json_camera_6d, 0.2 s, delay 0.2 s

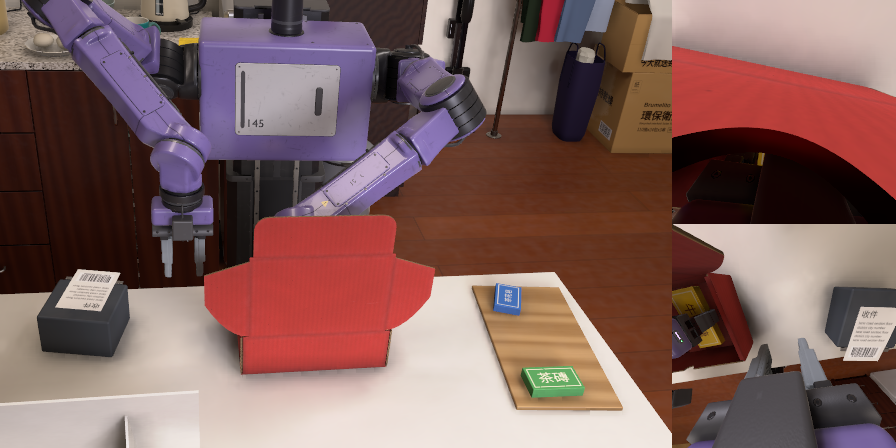R -253 71 1280, -8 86 51, -98 2 -19, 40. L -75 193 1338, -7 85 52, -98 3 -18, 56. Base. Camera 873, 7 -86 -51
{"right": {"position": [-0.253, 0.071, 1.280], "rotation": [0.170, 0.512, -0.842, -0.982, 0.019, -0.186], "gripper": 0.040}, "left": {"position": [-0.075, 0.193, 1.338], "rotation": [0.169, 0.520, -0.837, -0.983, 0.030, -0.180], "gripper": 0.056}, "base": [0.000, 0.000, 0.000]}

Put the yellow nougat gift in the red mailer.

{"right": {"position": [-0.254, 0.070, 1.280], "rotation": [0.170, 0.512, -0.842, -0.982, 0.020, -0.186], "gripper": 0.040}, "left": {"position": [-0.076, 0.199, 1.340], "rotation": [0.168, 0.517, -0.839, -0.983, 0.027, -0.181], "gripper": 0.067}, "base": [0.000, 0.000, 0.000]}
